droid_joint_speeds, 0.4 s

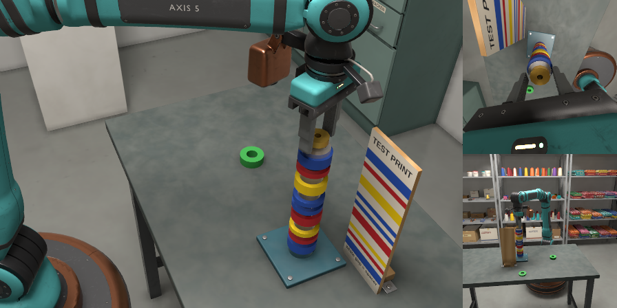R joints 37 4 86 0 90 -142, 565 -386 296, 0 0 -100, -97 -25 0, 50. Camera 119 -851 812, 39 64 -66, 85 -52 1

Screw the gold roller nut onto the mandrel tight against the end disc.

[0.00, 0.00, 0.00, 0.01, 0.00, -0.11, 0.91]
